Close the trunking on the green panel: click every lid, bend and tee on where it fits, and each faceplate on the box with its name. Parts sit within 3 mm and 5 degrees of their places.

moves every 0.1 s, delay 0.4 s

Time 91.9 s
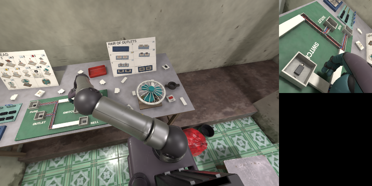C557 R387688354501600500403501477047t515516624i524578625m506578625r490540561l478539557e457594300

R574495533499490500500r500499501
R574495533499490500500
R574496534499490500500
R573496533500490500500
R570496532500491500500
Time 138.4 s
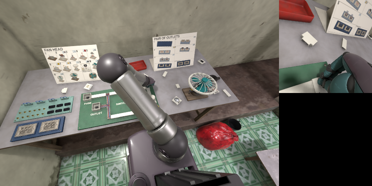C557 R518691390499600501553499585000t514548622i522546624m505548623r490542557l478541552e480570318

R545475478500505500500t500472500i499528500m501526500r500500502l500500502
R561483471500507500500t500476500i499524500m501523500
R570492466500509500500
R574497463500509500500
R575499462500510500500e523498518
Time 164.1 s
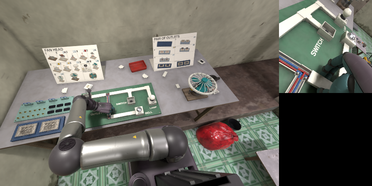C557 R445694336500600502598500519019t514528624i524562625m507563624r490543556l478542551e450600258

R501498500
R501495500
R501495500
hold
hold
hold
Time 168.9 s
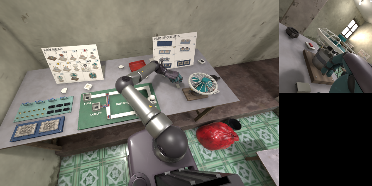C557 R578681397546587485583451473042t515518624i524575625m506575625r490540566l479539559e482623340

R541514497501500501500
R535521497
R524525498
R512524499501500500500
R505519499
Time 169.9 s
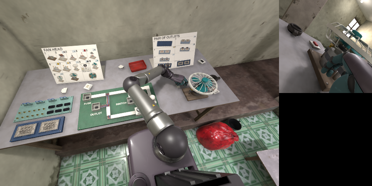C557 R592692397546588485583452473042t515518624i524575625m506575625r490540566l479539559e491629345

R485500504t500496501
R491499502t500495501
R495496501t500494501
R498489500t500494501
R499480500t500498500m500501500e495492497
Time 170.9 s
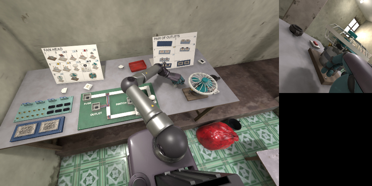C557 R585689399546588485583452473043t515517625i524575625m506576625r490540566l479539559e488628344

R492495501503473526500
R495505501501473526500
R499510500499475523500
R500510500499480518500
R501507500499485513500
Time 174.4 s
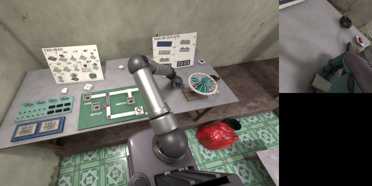C557 R580699401500600499597500522024t515525625i524564625m506563625r490540566l478539560e501593347

R501497499t502520495i499493498m500492497r500500497l500500498
R500488498t502518495i499494498m500493497r500500497l500500498
R490478495500497499500t502516496l500500498
R471470488501493499500t502515496m500493497r500501497l500501498
R450471480501488498500t502514496i499494498l500501498
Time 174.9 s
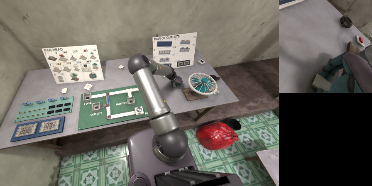C557 R580699401500600499597500522021t515526624i524563625m506563625r490540561l479540555e501593347

R435478475501483498500t501514497
R427486471501480497500t501513497i499494499m499494498r500501499l500501499
R424491470501478497500l500501499
R423493469501477497500r499501499
R423494470501476498500i499494498m500494498r499501499
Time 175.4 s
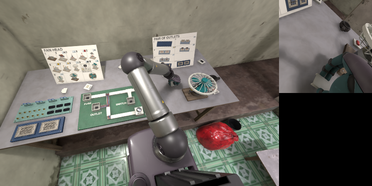C557 R570690397501600500595499531022t515527624i524564625m507563625r490541557l479541552e495585340

R424494470501476498500
R424494470502475498500
R425494470502475498500
R425494469502474498500
R425494470502474498500
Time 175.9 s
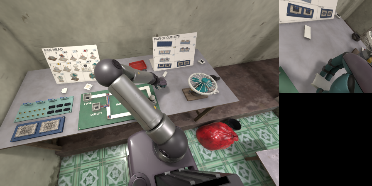C557 R539686385505600503581494559022t515527624i523564625m506563625r490542556l478542551e476576319

R425495470503474499500
R425495470503474499500
R425495469503474499500
R425494469503475499500
R425494469503475500500
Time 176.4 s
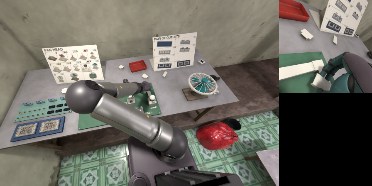C557 R508684374507599508554490583022t515527624i523564625m506563625r490542556l478542551e463573292

R425494470503475500500
R425494470503476500500
R424494470503476500500
R423495470503477501500
R426500470503479501500
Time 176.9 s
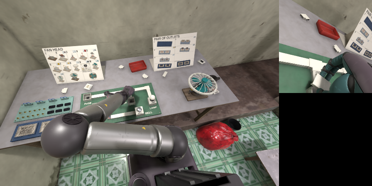C557 R477682362504599515522485596022t515527624i523564625m506563625r490542556l478542551e460574267

R431509472502482501500
R445518478502486500500
R466524486t500512497r500501500
R484523493
hold
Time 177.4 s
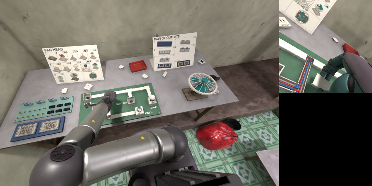C557 R446681350499598519490481598022t515527624i523564625m506563625r490542556l478542551e462577249

R499507499
R501502500
hold
hold
hold
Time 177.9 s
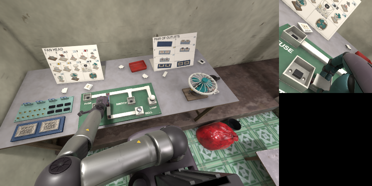C557 R434688345497598520481479596022t514527624i523564625m506563625r490543556l478542551e459586243

hold
hold
R502498501
hold
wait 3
R500503500499499501500t502518495i499492498m500491496
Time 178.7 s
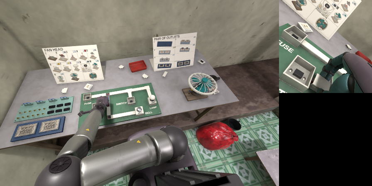C557 R434689346497598520481479596022t514527624i523564625m506563625r490543556l478542551e458586244

R499507499t502521493i499491497m500490495
R499508499t502522493i499490497m499489495
R499508499m499489496
R500505500500500501500
R500503501
R500501503499500500500
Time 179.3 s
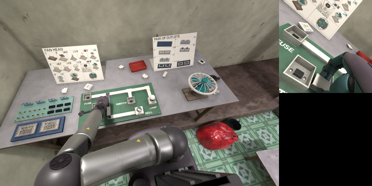C557 R434690346496598520480480596021t515527624i523564625m507563625r490543556l478542551e458586245

R499500504497500500500
R499501505491500498500
R499502505486500497500
R500503504484500497500
R500502503486500498500
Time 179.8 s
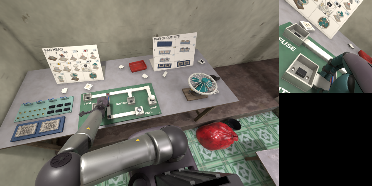C557 R433692346496598519480481596021t515527624i524564625m506563625r490543556l478542551e457587246

R500501501491500499500
R500501500
hold
hold
hold
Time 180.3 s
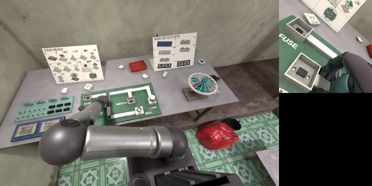C557 R433693347499600502480498598021t514527624i524563625m506563625r490543556l478542551e459576263

R501502499t505535486i497483494m499482491
R501504499t508550472i496474489m498474486
R501508499t509552469i496473488m498473485
R501511499t509552468m498473485
R501515499
R501518499t509552468
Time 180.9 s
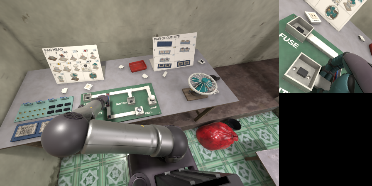C557 R433693347499600499480501598021t514527624i524563625m507563625r490543556l478542551e460574267

R501518499
R501516499
R501509498
R502503498
R502498498
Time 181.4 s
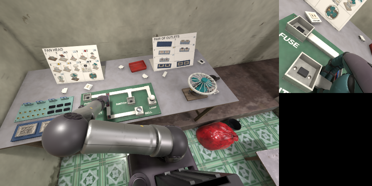C557 R432695348499600500480500598019t514527624i523562625m505562624r490543556l478542551e458576268

R502495498
R502495499
R501495499
hold
hold
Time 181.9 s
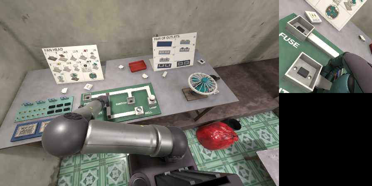C557 R432694347499600500480500598019t514527624i523562625m505562624r490543556l478542551e459575267

R501497499t506543479i497479491m500479489
R501498499t502516496i499493498m500492497
R501499499t500499500i500501500m501501500
Rt501497500i500503500m501503500
R501498499t500496499i500505500m500505500
R501496499t501491499i500511500m500511500r500499502l501498502
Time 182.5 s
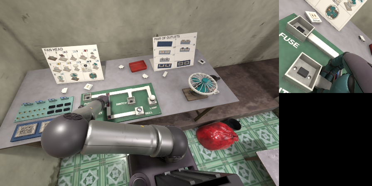C557 R433694347499600500480500598020t514527624i523562625m504562624r490543556l478542551e460575266

R502489500t501494500m501510500r500498506l501497503
R503481503t501496500i501507500r500499504l500498506
R507474518501500500500r500499503l500500504
R511472537503500500500r500500502l501500503
R516478556505500501500l501500502
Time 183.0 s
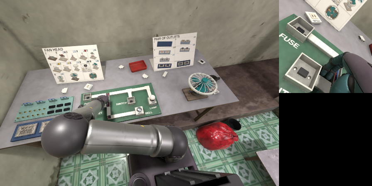C557 R433693347499600499480501598036t514520624i523571625m505571625r490542557l478541552e460574267

R520485569507500501500r500500502
R522492575508500502500r500500502l500500502
R523495578509500502500r500500502
R524497578509500502500r500500502
R524497578510500502500
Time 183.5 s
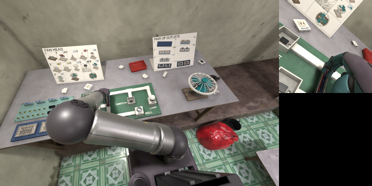C557 R436684359499600503480497598042t515518624i524575625m506575625r490541563l479539558e464569273

R524497578510500502500
R523497578510500502500r500499501
R523497579510500502500
R523498578510500502500
R524497578510500502500
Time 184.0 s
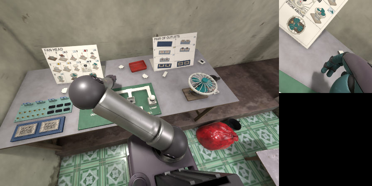C557 R444683391497599515480485597043t515518624i524576625m506576625r490541565l479539559e466572295

R524497577510500502500
R523497575509500502500
R521497570508500502500
R517498557506500502500
R513498541
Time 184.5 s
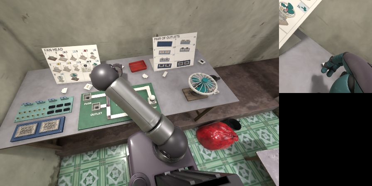C557 R453682424495596528480472594043t515518624i524576625m506576625r490540566l479539559e472580317

R508498523503500501500
hold
R502499503
hold
hold
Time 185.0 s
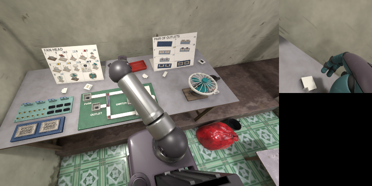C557 R460681449493593536481464591043t515518624i524576625m506576625r490540566l479539559e482591334

hold
R497501507
R493504516
R488510527
R486516533
R488522528
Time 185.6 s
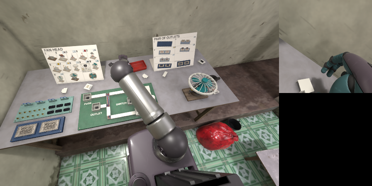C557 R460681451492593537481462591043t515518624i524576625m506576625r490540566l479539559e484593336

R492526518
R497523508
R499518501
R501510497
R502505492
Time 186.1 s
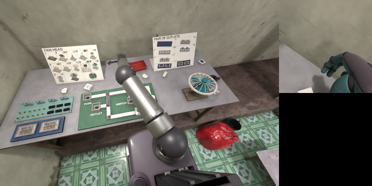C557 R455686461493593536481463591043t515518624i524576625m506576625r490540566l479539559e486606342

R504501486t500500501
R505501481
R505500481t500497501
R505500483
R504498489t500494501
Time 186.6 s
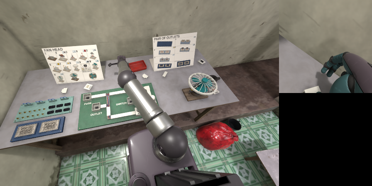C557 R454693462492593537481462591041t515520623i524576625m506576625r490540566l479539559e486614343

R503495494
R502488497t499494501
R501480498498500500500t499489500i500506500m501506500
R501474498492501498500t500493499i500507500m501507500
R502471497484502497500t500496499e538471517
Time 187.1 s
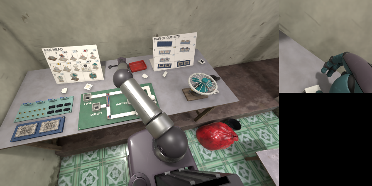C557 R456693456492593537481462591039t515521624i524576625m506576625r490540566l479539559e482608339

R502473494477502495500e545479522
R504477492474502495500t500501500e541492520
R504482490477501496500
R504489489482501498500
hold
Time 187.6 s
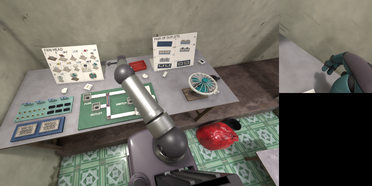C557 R456686455494595530481470593056t515510624i524582625m507582625r490540566l479539559e487600341

R502497495
R501498497498500500500
hold
hold
hold
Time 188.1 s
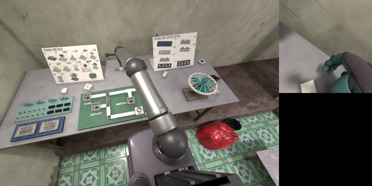C557 R457680451500600502483498598056t515511624i524582625m507582625r490540566l479539559e498598346

R501507500
R501516500
R501529500
R501537500
R501538499
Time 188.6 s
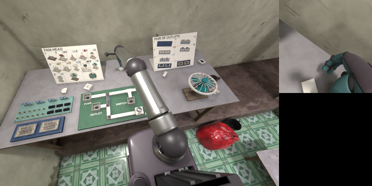C557 R457680450500600500483500599056t515511624i524582625m507582625r490540566l479539559e498598347

R501534499t500505500i500495500m500495500
R501525499
R501518499t500505500i500495500
Rt500504500i500495500m500496500
Rt500504500i500495500m500496500
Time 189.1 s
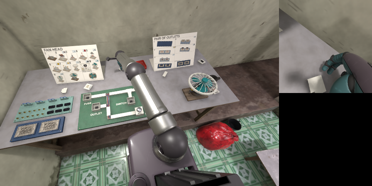C557 R457693451500600500483500599056t515511624i524582625m507582625r490540566l479539559e498606348

R501500499t500504500i500495500m500496500
Rt500504500i500495500m500496500
Rt500504500i500495500m500496500
Rt500499500i499500500m500496500
Rt501505500i499498500m500499500
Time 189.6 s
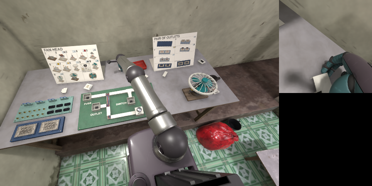C557 R457698451500600500483500599042t515518624i524574625m507575625r490540566l479539559e497612349

Rt501514498i499495499m500496499r500501498l500500498
Rt502522495i499490498m499493497r500500497l501500497
Rt502523495m499491497r500500497
R501495499t501520495i499489497m500490497r500500497l501501497
R501486498t501516497i499490498m501491498r500500497
R500477489500496499500t501515497m500492498r500500497l500500498
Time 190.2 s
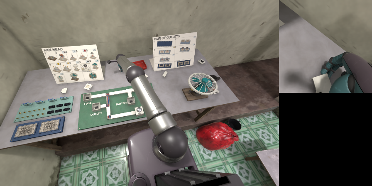C557 R457698451500600500483500599038t515518625i524571626m507572625r490540566l479539559e497612349

R499470474499489499500t501514497i498491498r500500497l500500498
R498473456498481499500t501514497i498492498m500493498l500500498
R497480442498474500500r500501497l500501498
R495487433497469499500t501513497m501494498l500501498
R493492430497466499500t501513498i499493499
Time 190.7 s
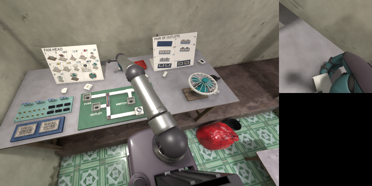C557 R457695450500600500482500598035t515521624i525570625m506571625r490540561l479540555e497608348

R493494430497464499500r500501499l500501499
R493495431497463499500l500501499
R493495433497463498500r499501499
R494495434498462498500
R494496435498462498500
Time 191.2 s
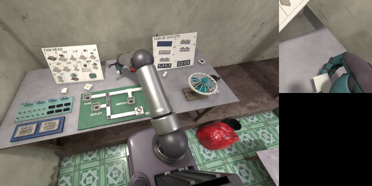C557 R455688428502600497450503587035t515520624i524570625m506571625r490541557l478541552e507584345

R495496436498462498500r500501499
R495496437498462497500
R495496437498462497500
R495496437498462497500e520508505
R495496436499462497500
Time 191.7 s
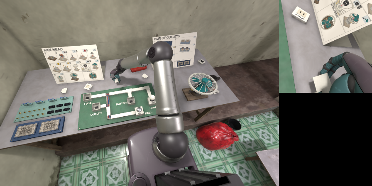C557 R453687401507600497414508550035t515520624i524570626m506571625r490542556l478542551e526577346

R495497436499463497500
R495497435500463497500
R495497434500463497500
R495497433500463497500
R495497432501464497500
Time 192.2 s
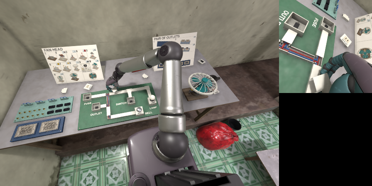C557 R450686376513599501401513499035t515520624i524570626m506571625r490543556l478542551e535578347

R496497430501465497500
R495498430501466498500
R496500431501468498500
R497505441501473498500
R498511456501482499500
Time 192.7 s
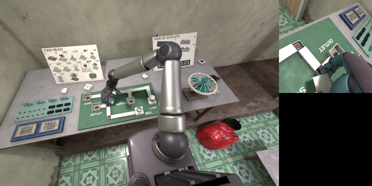C557 R448685349515599509415517450035t515520624i524570626m506571625r490543556l478542551e533578347

R500513474501490500500
R501509487500496500500
hold
R501501497
hold
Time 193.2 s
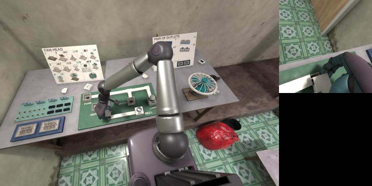C557 R446686325512598517443521420035t515520624i524570626m506571625r490543556l478542551e523577346

hold
hold
hold
R501504501t501519496i498490498m500492498
R500508502500499500500t502522495i498488497m500491497
R500510502m500490497
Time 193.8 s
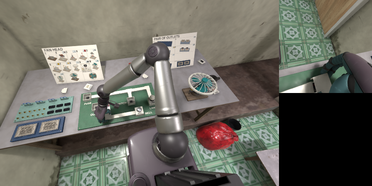C557 R446689321512598517446521418035t515520624i524570626m506571625r490543556l478542551e521578346

R501508501
R504505504
R506502507500500501500
R507501508495500504500
R505500506491500507500
R504501505487500509500
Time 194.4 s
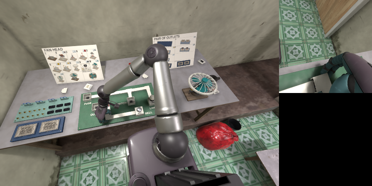C557 R446691322512598517447521418035t514521624i524570626m506571625r490543556l478542551e520581347

R503502504486500509500
R502503501490500507500e524533512
R500504499
R500504498498500502500
R500503498
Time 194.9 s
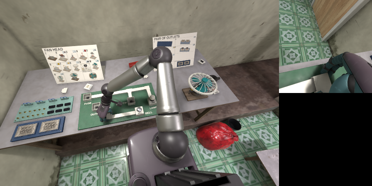C557 R447692324506599509446511416034t515522624i524571626m506572625r490543556l478542551e528587351

hold
hold
Rt500516497i498491498m500493498
R500500499t500505499i499497499m500497499
Rt500499500i500501500m500501500
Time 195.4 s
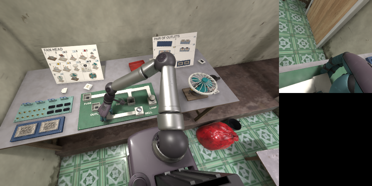C557 R447694323500600500446500416034t515521624i524570625m506571625r490543556l478542551e533595354

Rt500497500i500503500m500503500
Rt500496500i500505500m500505500
Rt500493500i500510500m500509500r500500503l500498504
R501499499t499493500m500506500r500499503l500499503
Rt500497500i500504500r500498507l501498506
Rr500499504
R501498499t500502500l500500503
R501497499r500500502l500500502
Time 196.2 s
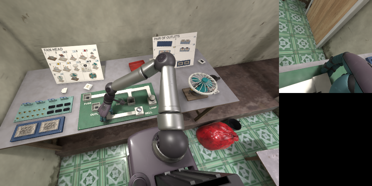C557 R447694323500600500446500416046t515516625i524576625m506577625r490542556l478541551e533595354

R501491499r500500502
R501486499t500506500i499494500m500494500r500499504l501499502
R501486500t500512500i499488500m500488500
R502490501t500512500i500488500m500488500
Rt500502500i500499500m500499500
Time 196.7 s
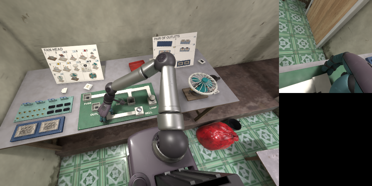C557 R447693323500600500446500416052t515513625i524581625m506580625r490541562l478540557e533595354

Rt500508498i500496499m500496499r500500498l500501499
R502499500t500502500i500498500m500499500r500500499l500501500
Rt501510498i499492499m500494499r500500498l500500499
Rt501515496i499491498m500492498r500500497l501500497
Rt500502500i500499500m500499500r500500501l500500501
